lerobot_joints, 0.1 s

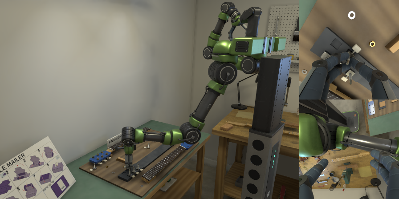R joints 14 93 114 9 104 -9, 221 -272 1647, -17 4 -98, 99 0 -17, 90, tips 0 -54 146, 12 53 147, -12 53 147. L joints 52 19 78 41 -100 90, 448 568 922, 1 0 -100, 71 -71 0, 0, tips 0 8 145, 12 -8 147, -12 -3 145. Torso joints 736. Base. Camera -482 1393 1672, 66 -70 -27, -73 -68 1
{"right_j1.pos": 14.2, "right_j2.pos": 92.5, "right_j3.pos": 114.3, "right_j4.pos": 9.3, "right_j5.pos": 103.8, "right_j6.pos": -8.7, "right_grip.pos": 71, "right_thumb_x.pos": 0.0, "right_thumb_y.pos": -54.0, "right_thumb_z.pos": 145.8, "right_index_x.pos": 11.5, "right_index_y.pos": 53.0, "right_index_z.pos": 146.8, "right_middle_x.pos": -11.5, "right_middle_y.pos": 53.0, "right_middle_z.pos": 146.8, "left_j1.pos": 51.6, "left_j2.pos": 19.4, "left_j3.pos": 78.4, "left_j4.pos": 40.8, "left_j5.pos": -99.8, "left_j6.pos": 89.8, "left_grip.pos": 0, "left_thumb_x.pos": 0.0, "left_thumb_y.pos": 7.8, "left_thumb_z.pos": 145.1, "left_index_x.pos": 11.5, "left_index_y.pos": -8.2, "left_index_z.pos": 147.1, "left_middle_x.pos": -11.5, "left_middle_y.pos": -3.2, "left_middle_z.pos": 145.3, "t1.pos": 736.4, "forward.pos": 0.0, "left.pos": 0.0, "turn_left.pos": 0.0}

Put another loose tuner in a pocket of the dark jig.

{"right_j1.pos": 14.2, "right_j2.pos": 92.5, "right_j3.pos": 114.3, "right_j4.pos": 9.3, "right_j5.pos": 103.8, "right_j6.pos": -8.7, "right_grip.pos": 71, "right_thumb_x.pos": 0.0, "right_thumb_y.pos": -54.3, "right_thumb_z.pos": 145.8, "right_index_x.pos": 11.5, "right_index_y.pos": 52.6, "right_index_z.pos": 146.8, "right_middle_x.pos": -11.5, "right_middle_y.pos": 52.6, "right_middle_z.pos": 146.8, "left_j1.pos": 50.9, "left_j2.pos": 17.9, "left_j3.pos": 80.9, "left_j4.pos": 39.0, "left_j5.pos": -98.5, "left_j6.pos": 89.9, "left_grip.pos": 0, "left_thumb_x.pos": 0.0, "left_thumb_y.pos": 4.4, "left_thumb_z.pos": 143.1, "left_index_x.pos": 11.5, "left_index_y.pos": -1.5, "left_index_z.pos": 144.2, "left_middle_x.pos": -11.5, "left_middle_y.pos": -2.2, "left_middle_z.pos": 144.9, "t1.pos": 736.4, "forward.pos": 0.0, "left.pos": 0.0, "turn_left.pos": 0.0}
